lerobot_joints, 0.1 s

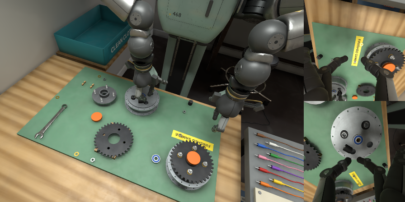R joints 113 26 -116 120 -58 15 22, 418 -62 111, -9 14 -99, -94 32 13, 13, tips 0 -17 145, 23 101 131, 0 14 146, -23 99 133. L joints 124 40 -125 119 -67 17 -10, 464 209 144, -1 0 -100, 100 9 -1, 32, tips 0 26 145, 23 -103 129, 0 -24 146, -23 -100 132. Torso joints 692. Base. Camera 869 65 626, -64 -15 -76, -34 94 10
{"right_j1.pos": 113.4, "right_j2.pos": 26.1, "right_j3.pos": -116.4, "right_j4.pos": 119.8, "right_j5.pos": -58.1, "right_j6.pos": 15.2, "right_j7.pos": 22.0, "right_grip.pos": 10, "right_thumb_x.pos": 0.0, "right_thumb_y.pos": -16.8, "right_thumb_z.pos": 144.8, "right_index_x.pos": 23.0, "right_index_y.pos": 100.8, "right_index_z.pos": 130.9, "right_middle_x.pos": 0.0, "right_middle_y.pos": 13.8, "right_middle_z.pos": 146.3, "right_ring_x.pos": -23.0, "right_ring_y.pos": 98.6, "right_ring_z.pos": 132.7, "left_j1.pos": 123.8, "left_j2.pos": 39.7, "left_j3.pos": -125.1, "left_j4.pos": 119.4, "left_j5.pos": -67.1, "left_j6.pos": 16.6, "left_j7.pos": -10.0, "left_grip.pos": 25, "left_thumb_x.pos": 0.0, "left_thumb_y.pos": 25.9, "left_thumb_z.pos": 144.6, "left_index_x.pos": 23.0, "left_index_y.pos": -102.5, "left_index_z.pos": 128.9, "left_middle_x.pos": 0.0, "left_middle_y.pos": -23.8, "left_middle_z.pos": 146.2, "left_ring_x.pos": -23.0, "left_ring_y.pos": -99.9, "left_ring_z.pos": 131.6, "t1.pos": 692.2, "forward.pos": 0.0, "left.pos": 0.0, "turn_left.pos": 0.0}

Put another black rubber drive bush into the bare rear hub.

{"right_j1.pos": 112.4, "right_j2.pos": 29.5, "right_j3.pos": -115.7, "right_j4.pos": 119.1, "right_j5.pos": -56.9, "right_j6.pos": 17.3, "right_j7.pos": 33.2, "right_grip.pos": 27, "right_thumb_x.pos": 0.0, "right_thumb_y.pos": -26.5, "right_thumb_z.pos": 144.7, "right_index_x.pos": 23.0, "right_index_y.pos": 102.9, "right_index_z.pos": 128.7, "right_middle_x.pos": 0.0, "right_middle_y.pos": 25.4, "right_middle_z.pos": 146.9, "right_ring_x.pos": -23.0, "right_ring_y.pos": 101.5, "right_ring_z.pos": 130.8, "left_j1.pos": 123.9, "left_j2.pos": 39.7, "left_j3.pos": -125.0, "left_j4.pos": 119.5, "left_j5.pos": -67.2, "left_j6.pos": 16.8, "left_j7.pos": -9.9, "left_grip.pos": 25, "left_thumb_x.pos": 0.0, "left_thumb_y.pos": 26.5, "left_thumb_z.pos": 144.3, "left_index_x.pos": 23.0, "left_index_y.pos": -102.9, "left_index_z.pos": 128.7, "left_middle_x.pos": 0.0, "left_middle_y.pos": -24.2, "left_middle_z.pos": 146.3, "left_ring_x.pos": -23.0, "left_ring_y.pos": -103.9, "left_ring_z.pos": 127.6, "t1.pos": 690.8, "forward.pos": 0.0, "left.pos": 0.0, "turn_left.pos": 0.0}
